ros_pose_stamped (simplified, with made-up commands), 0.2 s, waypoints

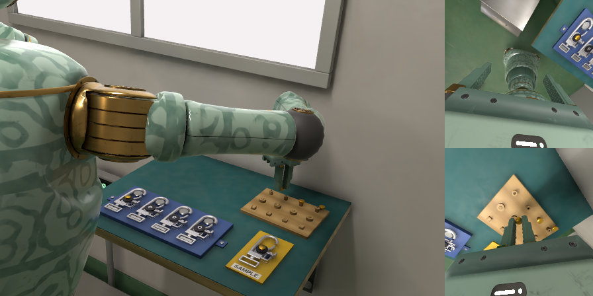R 534 -475 67, 0 -1 -100, 60 -80 1, 14. L 319 99 199, 0 0 -100, 1 -100 0, 110. Camera -477 -493 629, 89 16 -42, 21 -98 6
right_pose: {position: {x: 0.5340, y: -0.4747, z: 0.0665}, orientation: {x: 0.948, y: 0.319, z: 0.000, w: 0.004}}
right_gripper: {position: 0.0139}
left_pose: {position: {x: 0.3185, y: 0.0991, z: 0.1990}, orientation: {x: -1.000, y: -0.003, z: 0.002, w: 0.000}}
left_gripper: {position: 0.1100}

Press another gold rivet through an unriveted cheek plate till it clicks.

right_pose: {position: {x: 0.5149, y: -0.4310, z: 0.0709}, orientation: {x: 0.948, y: 0.319, z: -0.001, w: 0.001}}
right_gripper: {position: 0.0069}
left_pose: {position: {x: 0.3185, y: 0.0994, z: 0.1989}, orientation: {x: -1.000, y: -0.003, z: 0.002, w: 0.000}}
